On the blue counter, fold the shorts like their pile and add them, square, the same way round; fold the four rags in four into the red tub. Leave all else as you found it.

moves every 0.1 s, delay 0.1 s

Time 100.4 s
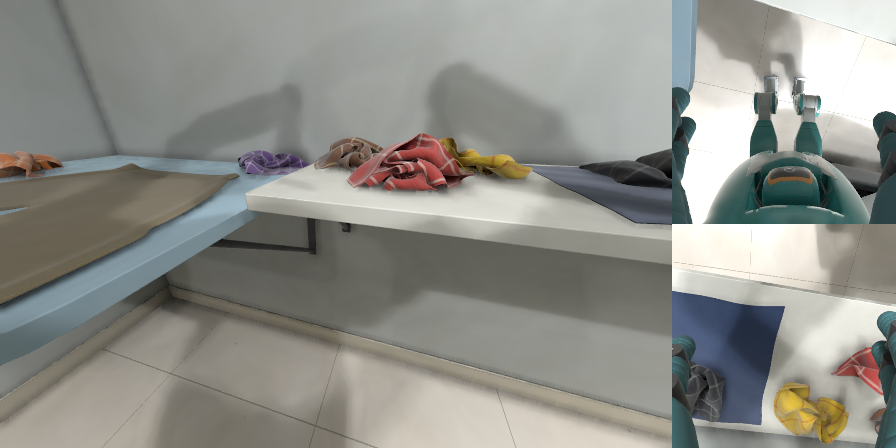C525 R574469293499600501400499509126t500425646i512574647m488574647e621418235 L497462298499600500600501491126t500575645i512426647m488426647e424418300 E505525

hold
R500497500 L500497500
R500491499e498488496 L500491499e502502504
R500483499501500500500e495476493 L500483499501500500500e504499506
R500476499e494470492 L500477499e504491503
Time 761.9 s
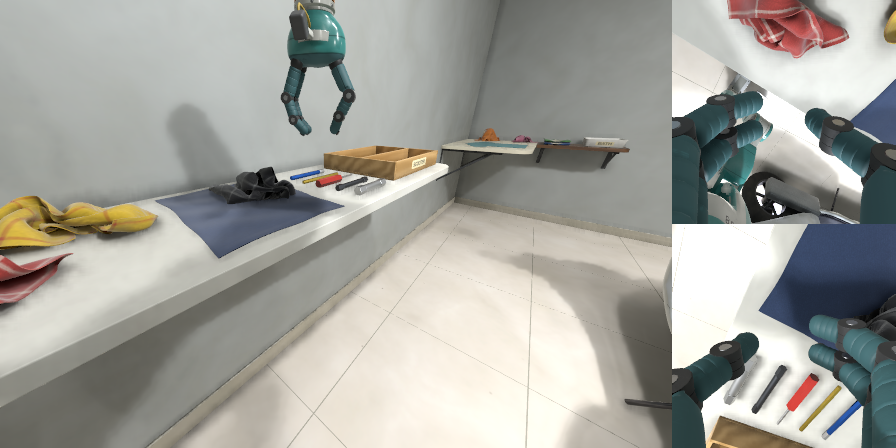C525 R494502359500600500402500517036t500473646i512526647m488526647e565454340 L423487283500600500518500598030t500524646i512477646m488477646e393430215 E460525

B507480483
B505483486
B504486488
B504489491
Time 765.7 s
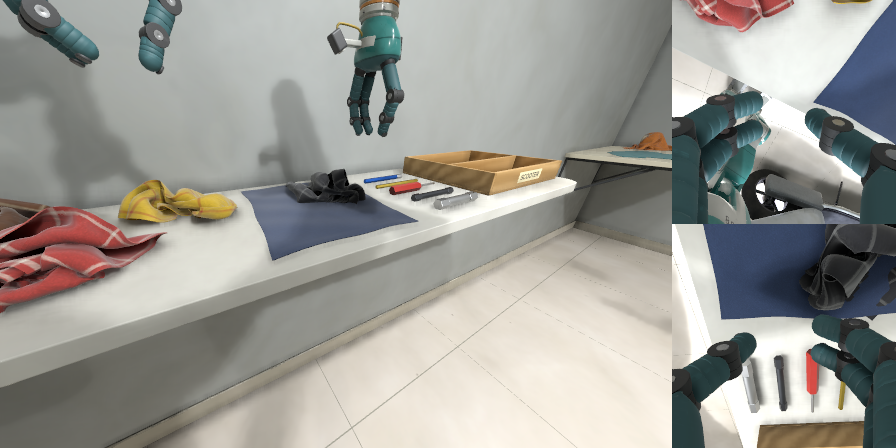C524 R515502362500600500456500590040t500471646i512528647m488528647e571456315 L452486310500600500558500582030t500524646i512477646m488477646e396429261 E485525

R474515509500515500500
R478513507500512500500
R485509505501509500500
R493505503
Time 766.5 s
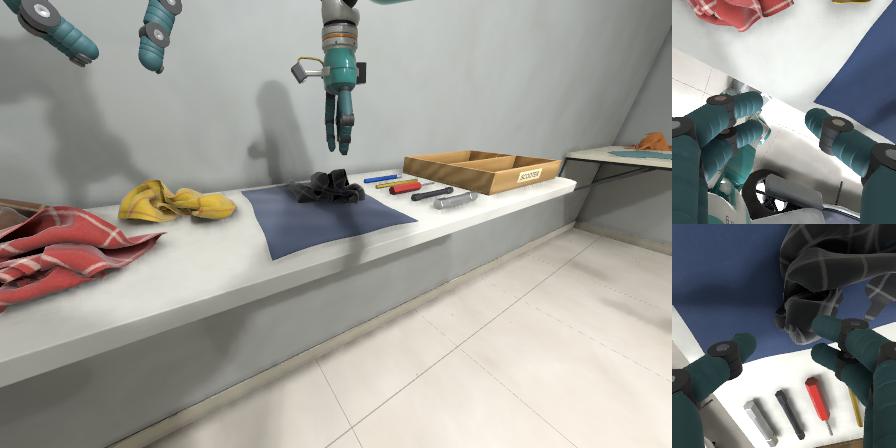C524 R502510367500600500480500598040t500471646i512528647m488528647e556459317 L452486310500600500558500582030t500524646i512477646m488477646e396429261 E485525

R500503502t500493500i500507500m500507500
R500505504500501500500m500507500
R500507506
R500510507500502500500
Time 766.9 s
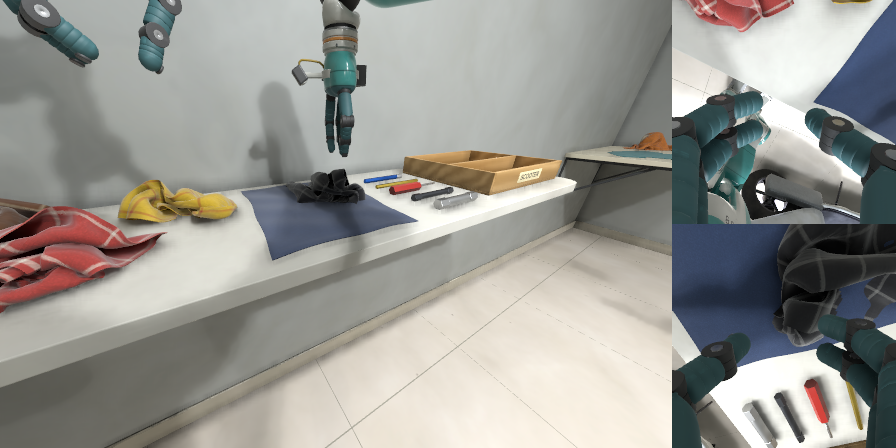C524 R502511368500600500481500598050t500466646i512533647m488533647e556460317 L452486310500600500558500582030t500524646i512477646m488477646e396429261 E485525

R500511507
R500511507500502500500
R499511505
R499513503
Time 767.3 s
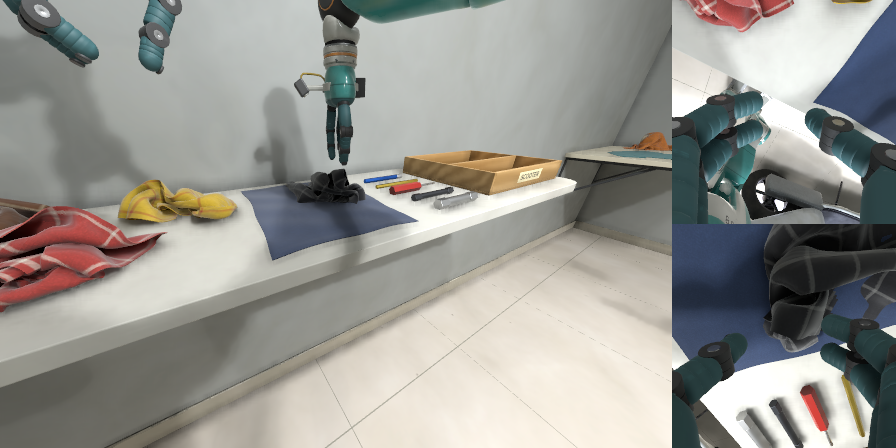C524 R502516371500600499484500599053t500464646i512535647m488535647e553462317 L452486310500600500558500582030t500524646i512477646m488477646e396429261 E485525

R500513501
R500514500
R500514500
R500513500
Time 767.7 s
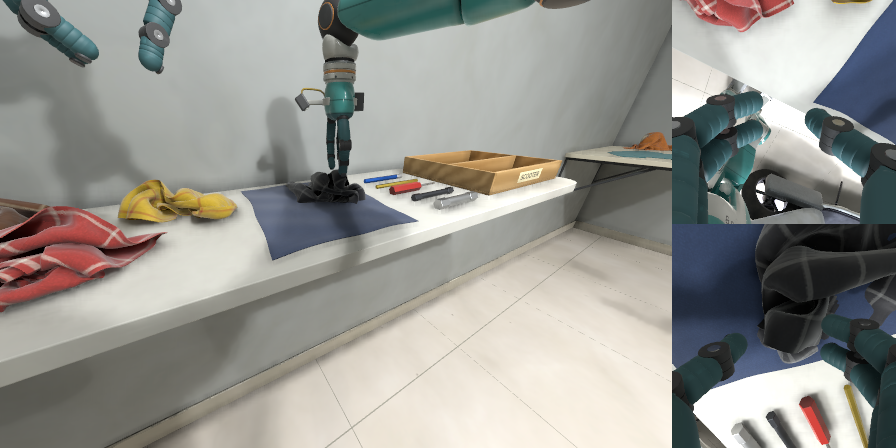C524 R502522372500600500484500599053t500464646i512535647m488535647e552465317 L452486310500600500558500582030t500524646i512477646m488477646e396429261 E485525

R500510499
R500507500
R500504500
hold
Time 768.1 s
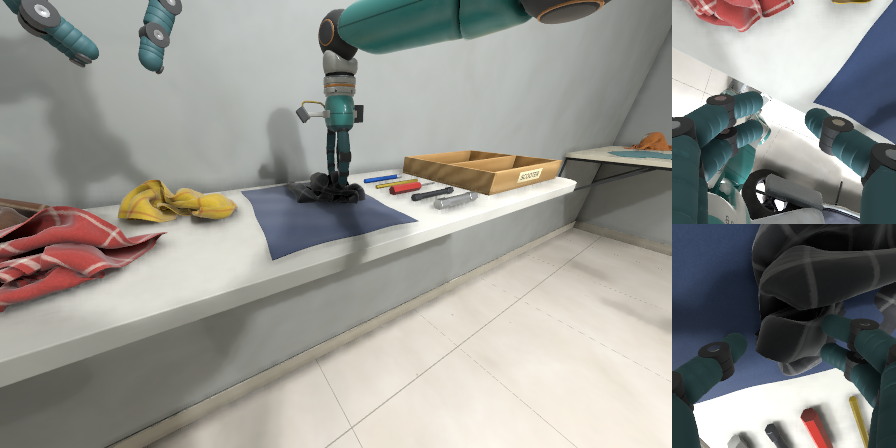C524 R502526372500600500484500599053t500464646i512535647m488535647e552468316 L452486310500600500558500582030t500524646i512477646m488477646e396429261 E485525

hold
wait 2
Rt500505500i500495500m500495500
hold
Rt500505500i500495500m500495500
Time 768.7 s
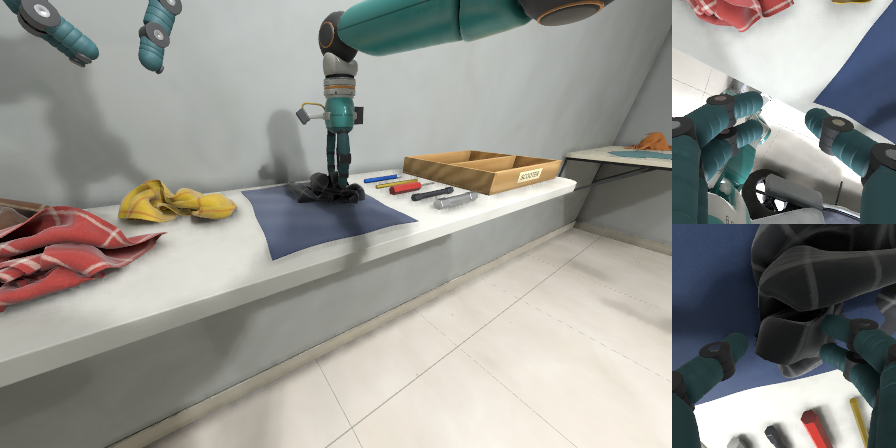C524 R502527372500600500484500599050t500466646i512533647m488533647e552468317 L452486310500600500558500582030t500524646i512477646m488477646e396429261 E485525

Rt500505500i500495500m500495500
Rt500505500i500495500m500495500
Rt500505500i500495500m500495500
Rt500505500i500495500m500495500
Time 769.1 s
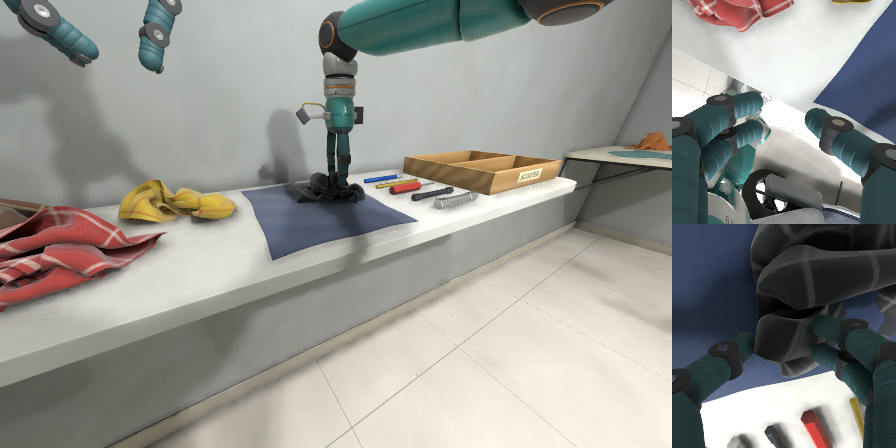C524 R502527372500600500484500599038t500472646i512527647m488527647e552468317 L452486310500600500558500582030t500524646i512477646m488477646e396429261 E485525

Rt500505500i500494500m500495500
Rt500505500i500495500m500495500
Rt500505500i500494500m500495500
Rt500505500i500494500m500495500
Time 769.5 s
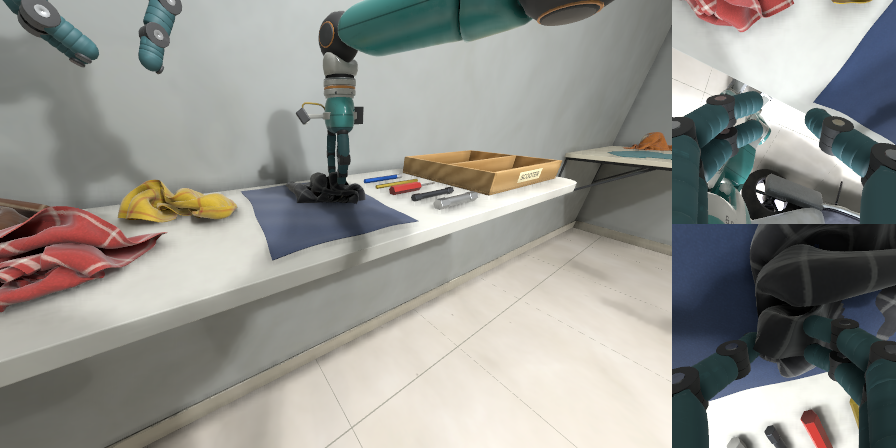C524 R502527372500600500484500599026t500478646i512521647m488522647e552468317 L452486310500600500558500582030t500524646i512477646m488477646e396429261 E485525

Rt500505500i500494500m500495500
Rt500505500i500494500m500495500
Rt500505500i500494500m500495500
Rt500505500i500494500m500495500
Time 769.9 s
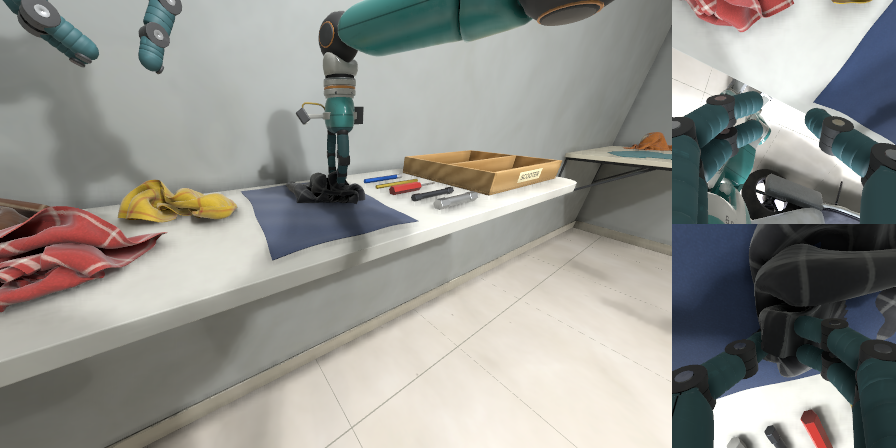C524 R502527372500600500484500599014t500484646i512514647m488516647e552468317 L452486310500600500558500582030t500524646i512477646m488477646e396429261 E485525

Rt500505500i500494500m500495500
Rt500505500i500494500m500495500
Rt500505500i500494500m500494500
Rt500505500i500493500m500494500
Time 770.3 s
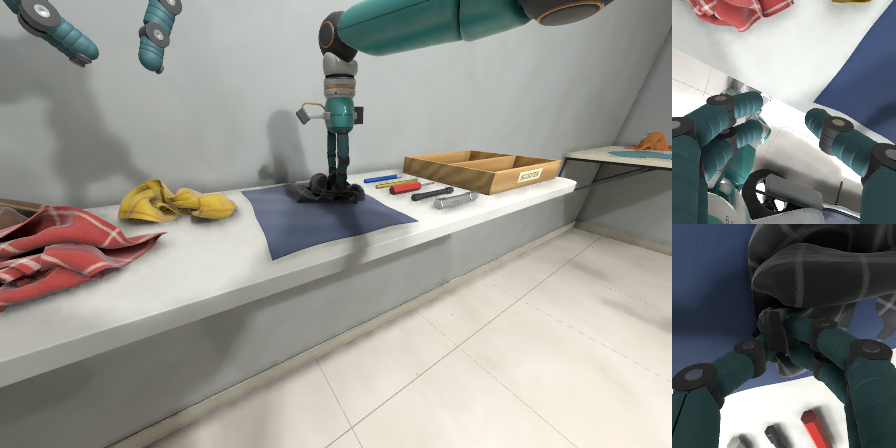C524 R502527372500600500484500599002t500490646i512508647m488510647e552468317 L452486310500600500558500582030t500524646i512477646m488477646e396429261 E485525

Rt500506500i500493499m500494500
Rt500506500m500494500
Rt500505499i500494498m500494499
Rt500512494i500488495m500492496
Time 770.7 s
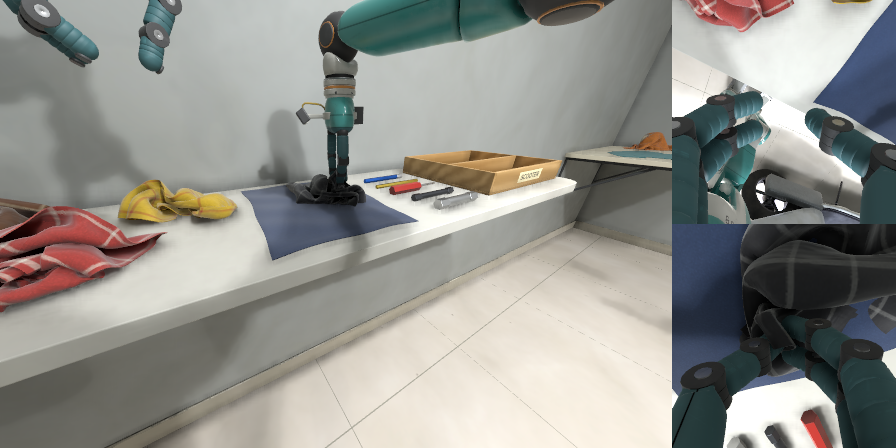C524 R502527372500600500484500599000t500492647i512506649m488505648e552468317 L452486310500600500558500582030t500524646i512477646m488477646e396429261 E485525

Rt500523487i500479490m500483491
Rt500532479i500471484m500476486
hold
hold
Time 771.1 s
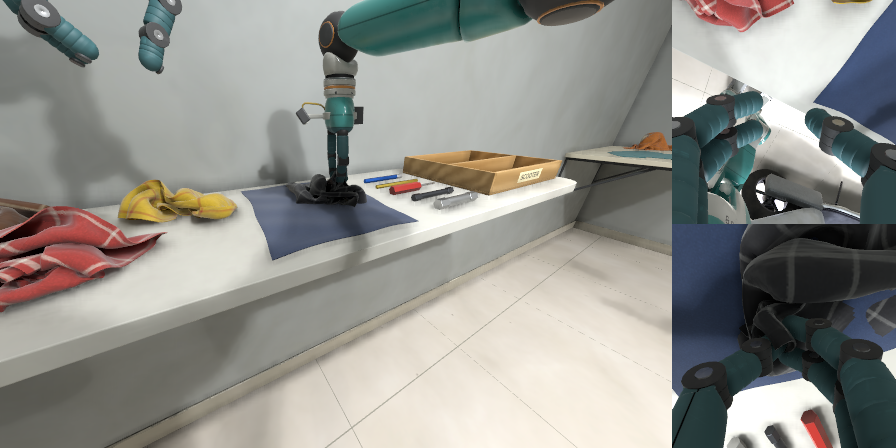C524 R502527372500600500484500599000t500494646i512506649m488502646e552468317 L452486310500600500558500582030t500524646i512477646m488477646e396429261 E485525

hold
R500496500
R499491500
R498485500
R498482500500499500500
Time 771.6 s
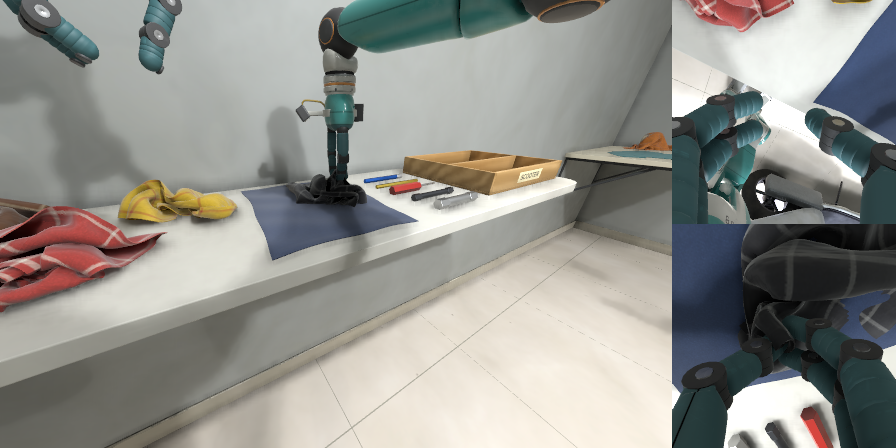C524 R501525372500600500484500599000t500494646i512506649m488502646e552467316 L452486310500600500558500582030t500524646i512477646m488477646e396429261 E485525

R499481500
R499481500e499486499
R499481500
R499481500
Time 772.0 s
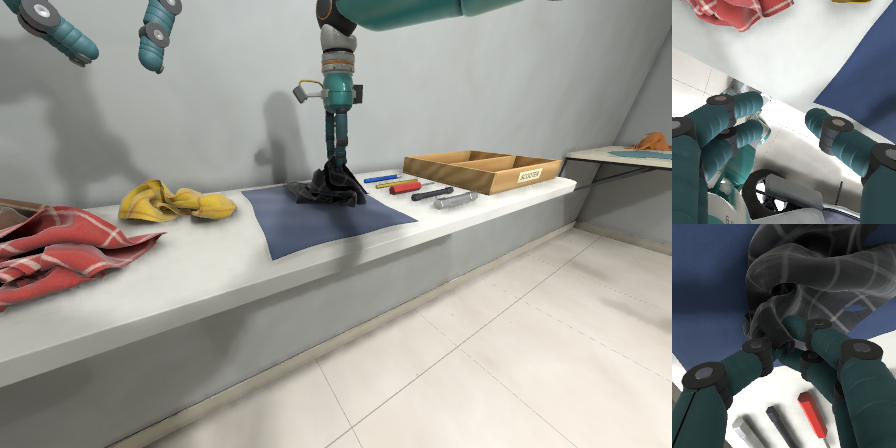C524 R501516372499600500483500599000t500494646i512506649m488502646e551462316 L452486310500600500558500582030t500524646i512477646m488477646e396429261 E485525

R498481499500499500500
R498480499
R498481500
R498481500
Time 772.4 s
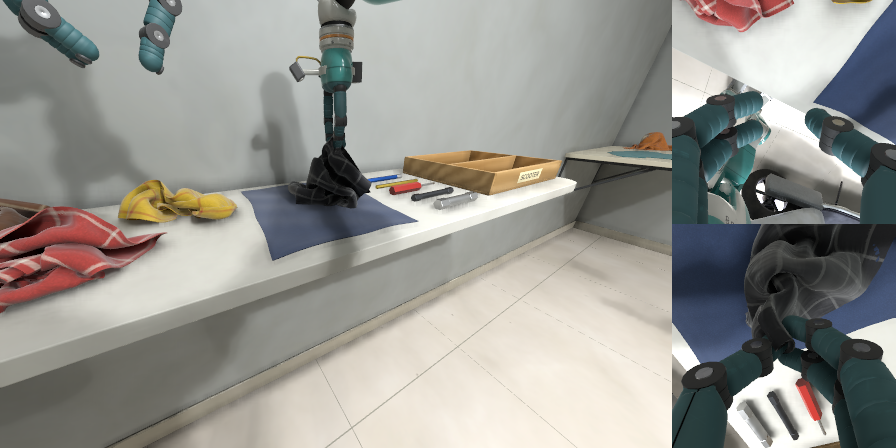C524 R500508371499600500482500598000t500494646i512506649m488502646e550458316 L452486310500600500558500582030t500524646i512477646m488477646e396429261 E485525

R498481499
R499481500500499499500
R499481500
R498481499
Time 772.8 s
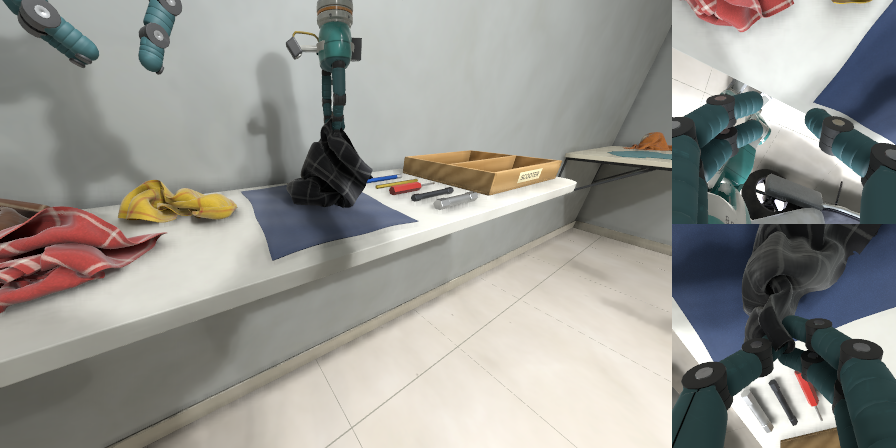C524 R499499371500600500482500598000t500494646i512506649m488502646e547453315 L452486310500600500558500582030t500524646i512477646m488477646e396429261 E485525

R498481499
R498480500
R499481500501499500500
R498482500
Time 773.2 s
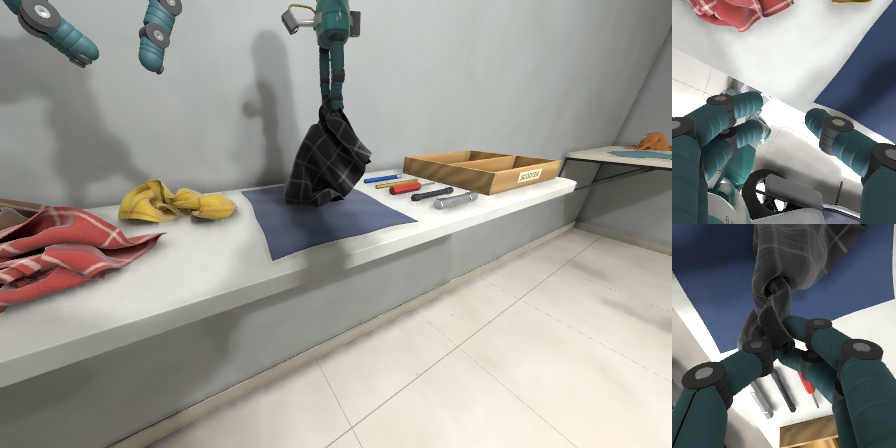C524 R499491371500600500482500598000t500494646i512506649m488502646e544449314 L452486310500600500558500582030t500524646i512477646m488477646e396429261 E485525

R499485500
R499489499
R500494500
hold
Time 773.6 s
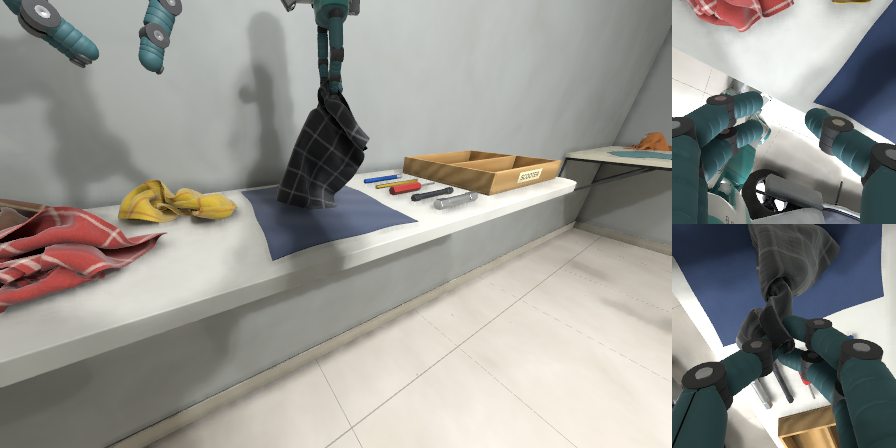C524 R498484371500600501481499598000t500494646i512506649m488502646e542445313 L452486310500600500558500582030t500524646i512477646m488477646e396429261 E485525

hold
hold
hold
hold
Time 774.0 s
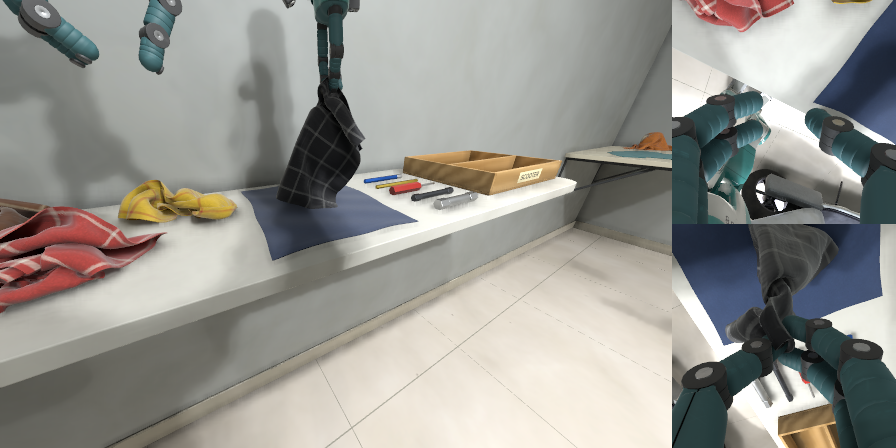C524 R498484371500600501481499598000t500494646i512506649m488502646e541445313 L452486310500600500558500582030t500524646i512477646m488477646e396429261 E485525

hold
hold
hold
hold
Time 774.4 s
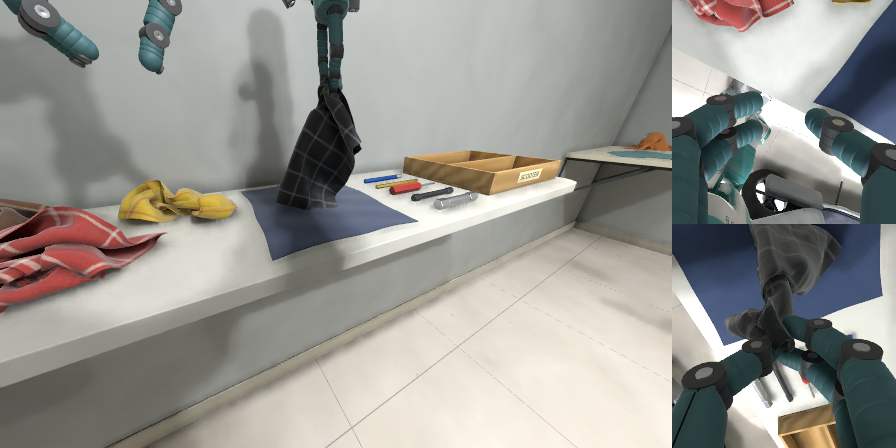C524 R498484371500600501481499598000t500494646i512506649m488502646e541445313 L452486310500600500558500582030t500524646i512477646m488477646e396429261 E485525

hold
hold
R500495499
R500490497502499500500
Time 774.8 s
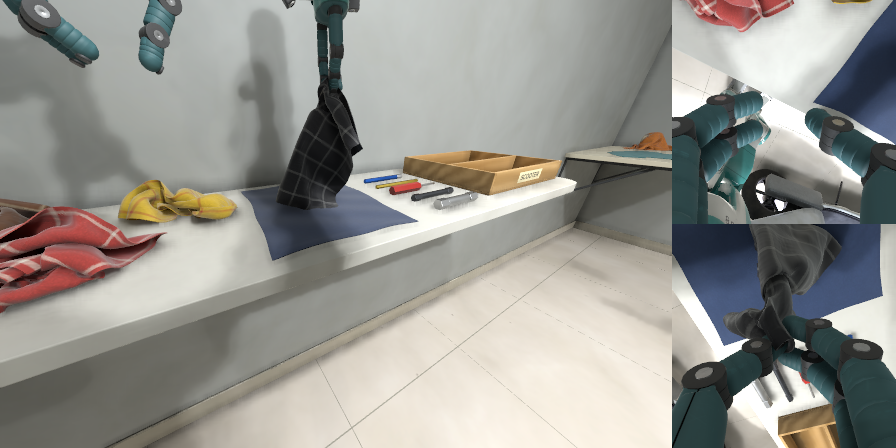C524 R498484371500600501481499598000t500494646i512506649m488502646e541445313 L452486310500600500558500582030t500524646i512477646m488477646e396429261 E485525

R500483495503499500500
R501479494504499501500
R501477494504499501500e513487498
R501477494504499500500e511486496
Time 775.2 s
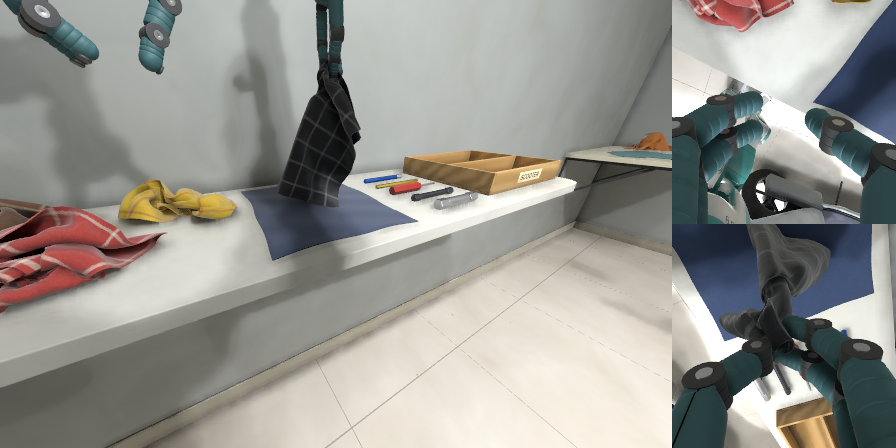C524 R498476369499600506479494598000t500494646i512506649m488502646e547440312 L452486310500600500558500582030t500524646i512477646m488477646e396429261 E485525

R501478493504499500500
R501478493504499500500
R501477494504499500500
R501477494505499501500
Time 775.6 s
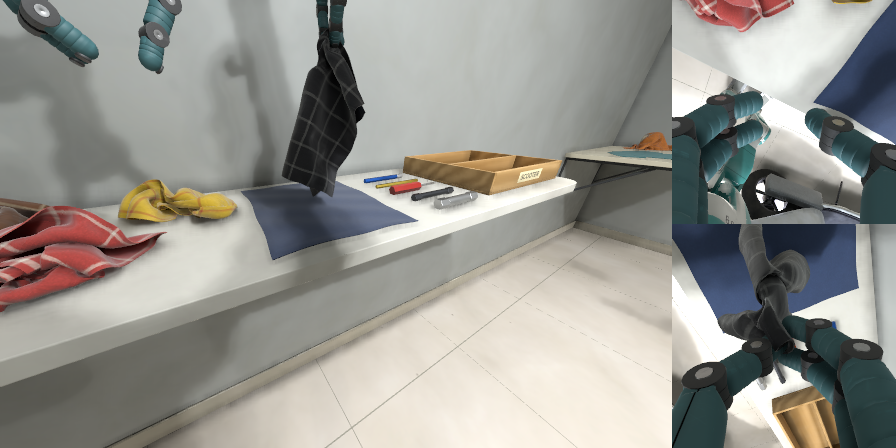C524 R499467366499599512478489597000t500494646i512506649m488502646e549436312 L452486310500600500558500582030t500524646i512477646m488477646e396429261 E485525

R502480490504499501500
R504483487503499501500
R505486484503499501500e519489496
R506488482503499501500e523486494
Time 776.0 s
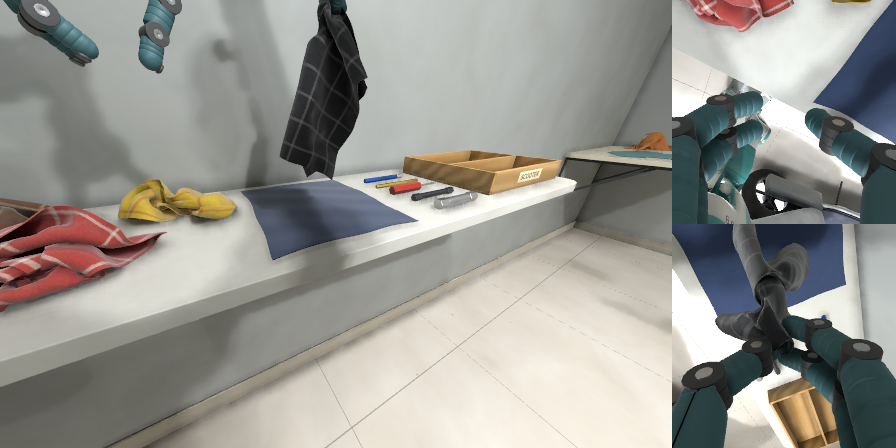C524 R500458362498598518477482596000t500494646i512506649m488502646e554432311 L452486310500600500558500582030t500524646i512477646m488477646e396429261 E485525

R506488480502500501500e521489494
R506488480502500501500e519488493
R506489481502499501500e519488492
R506488481502499502500e518490493
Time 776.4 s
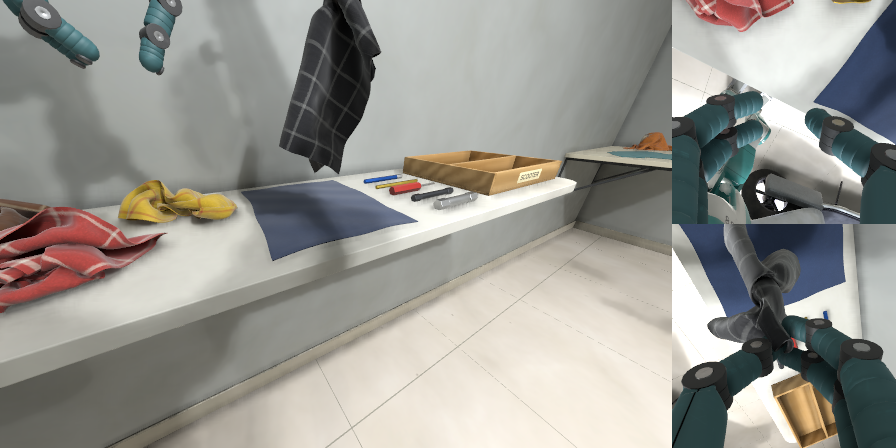C524 R502453354496597522476477595000t500494646i512506649m488502646e564427308 L452486310500600500558500582030t500524646i512477646m488477646e396429261 E485525

R506488480502499502500
R506487480503499501500
R506489481503499501500
R506488482
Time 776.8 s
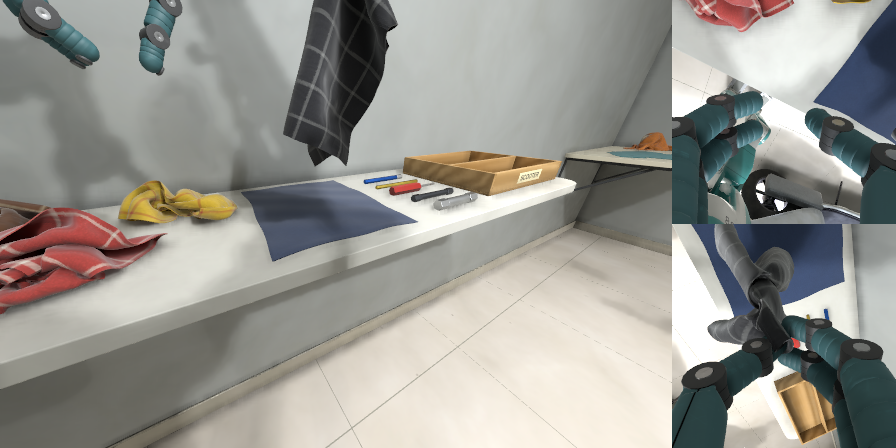C524 R505447345494596527475473593000t500494646i512506649m488502646e571423305 L452487310500600500558500582030t500524646i512477646m488477646e396429261 E485525

R505490485501500501500e509492493
R503493489502500501500e508492493
R502497494e505496496
Re501498499
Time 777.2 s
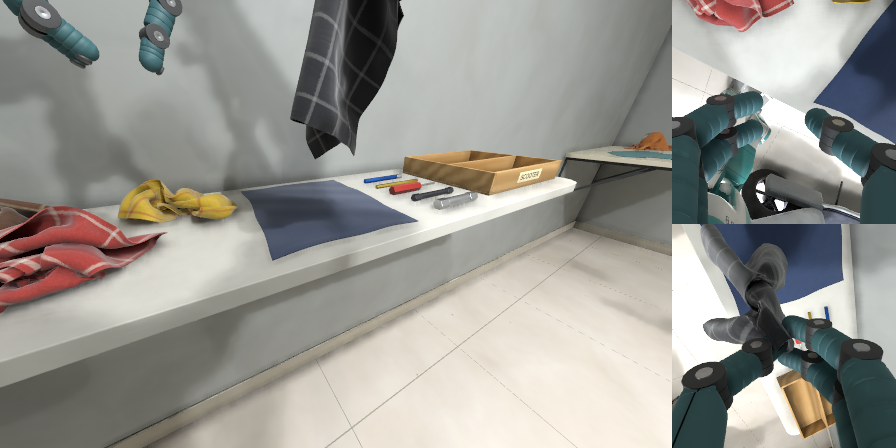C524 R507443338492595530476469592000t500494646i512506649m488502646e576420302 L452486310500600500558500582030t500524646i512477646m488477646e396429261 E485525

hold
hold
hold
hold
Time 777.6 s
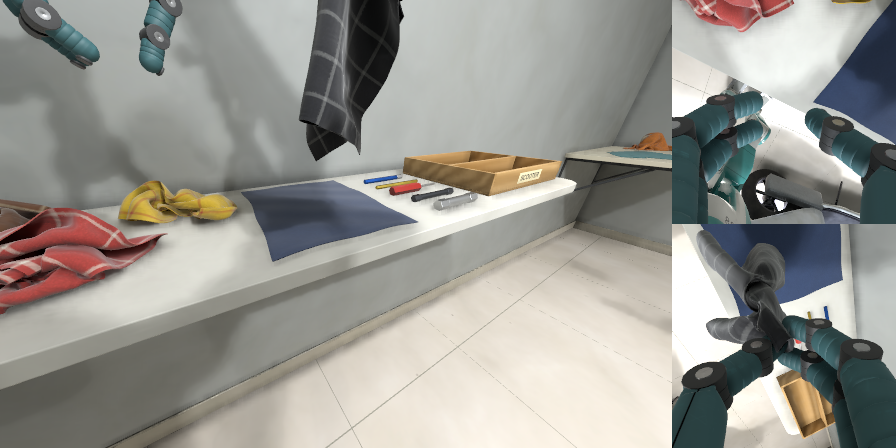C524 R507443338492595530475469592000t500494646i512506649m488502646e576420302 L452487310500600500558500582030t500524646i512477646m488477646e396429260 E485525

hold
hold
hold
hold
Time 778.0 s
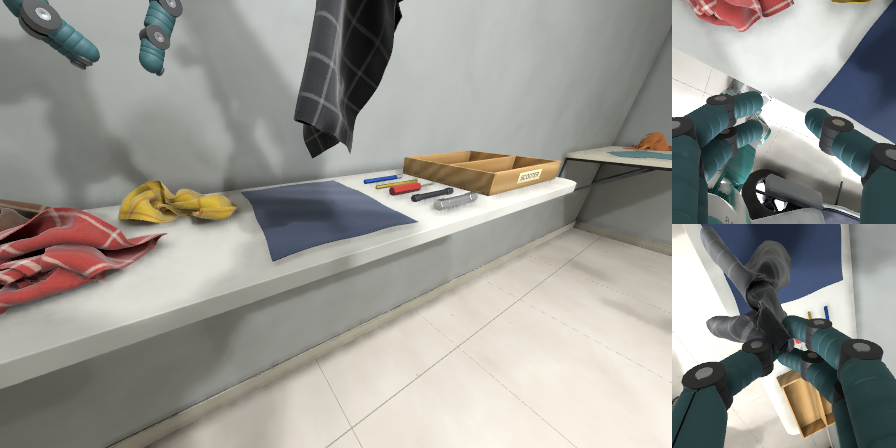C524 R507443338492595530475469592000t500494646i512506649m488502646e576420302 L452487310500600500558500582030t500524646i512477646m488477646e396429261 E485525

hold
hold
hold
hold
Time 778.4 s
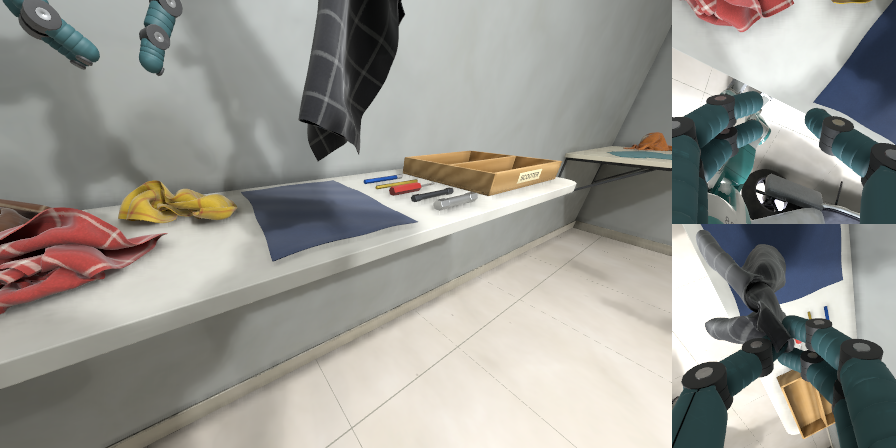C524 R507443338492595530475469592000t500494646i512506649m488502646e576420302 L452487310500600500558500582030t500524646i512477646m488477646e396429260 E485525

hold
hold
hold
hold
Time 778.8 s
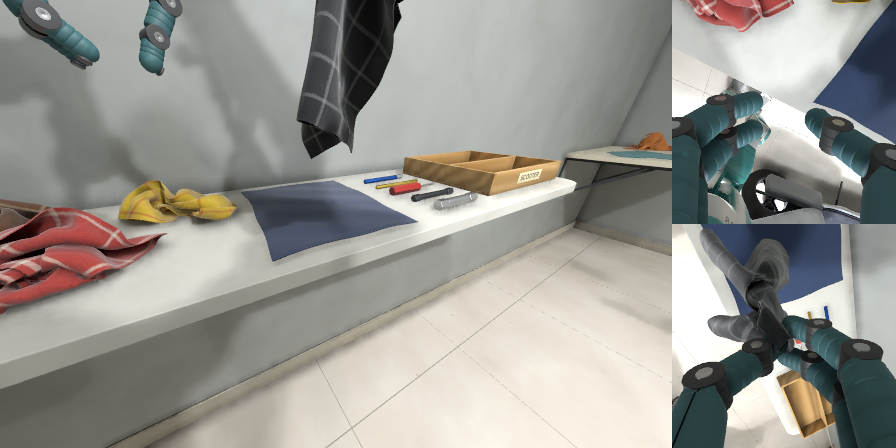C524 R507443338492595530475469592000t500494646i512506649m488502646e576420302 L452487310500600500558500582030t500524646i512477646m488477646e396429260 E485525

hold
hold
hold
hold
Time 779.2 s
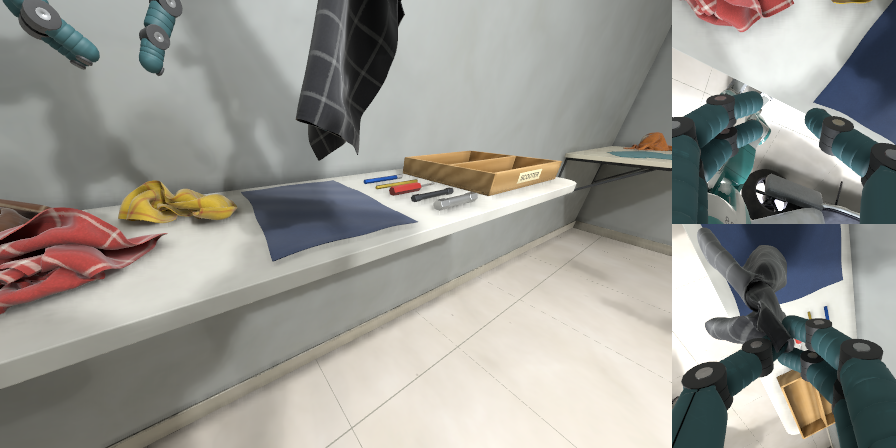C524 R507443338492595530475469592000t500494646i512506649m488502646e576420302 L452487310500600500558500582030t500524646i512477646m488477646e396429260 E485525

hold
hold
hold
hold
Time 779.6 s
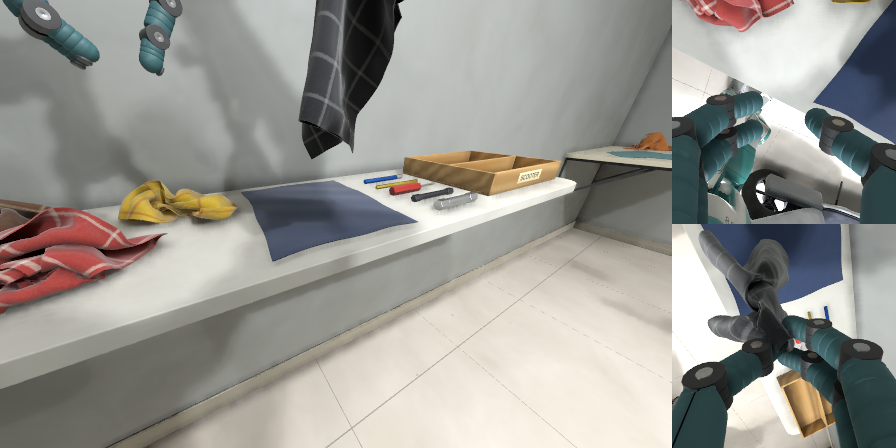C524 R507443338492595530475469592000t500494646i512506649m488502646e576420302 L452487310500600500558500582030t500524646i512477646m488477646e396429260 E485525

hold
hold
hold
hold
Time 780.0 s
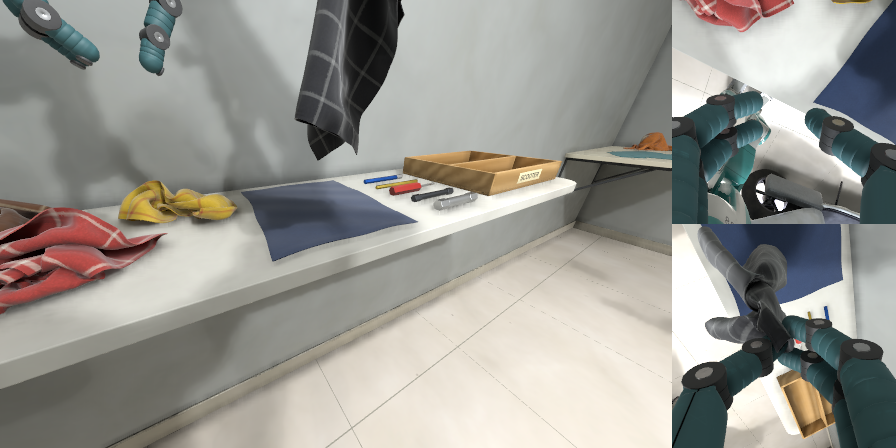C524 R507443338492595530475469592000t500494646i512506649m488502646e576420302 L452487310500600500558500582030t500524646i512477646m488477646e396429260 E485525

hold
hold
hold
hold
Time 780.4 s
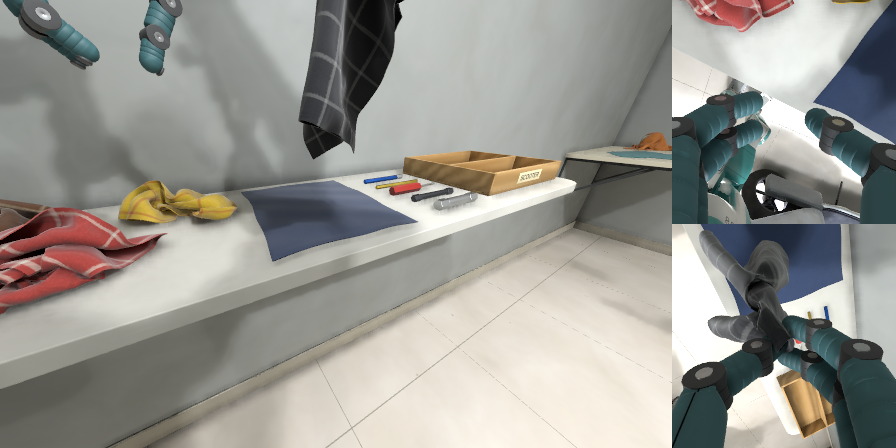C524 R507443338492595530475469592000t500494646i512506649m488502646e576420302 L452487310500600500558500582030t500524646i512477646m488477646e396429260 E485525

hold
hold
hold
hold
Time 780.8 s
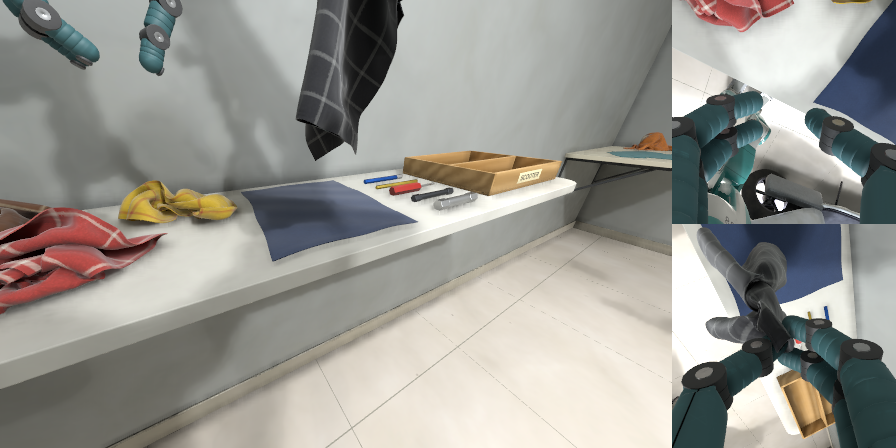C524 R507443338492595530475469592000t500494646i512506649m488502646e576420302 L452487310500600500558500582030t500524646i512477646m488477646e396429260 E485525

hold
hold
hold
hold
